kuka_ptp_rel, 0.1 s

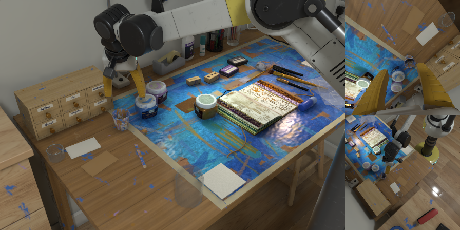R joints -56 58 115 -13 81 53, 508 611 175, 27 1 -96, -7 100 -1, 80. Torso joints 139. Camera -356 395 745, 80 7 -59, 9 -100 1

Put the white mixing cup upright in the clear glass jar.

PTP_REL {A1 0.33, A2 4.17, A3 -1.67, A4 0.06, A5 -0.06, A6 -0.33}
GRIP(79.9)
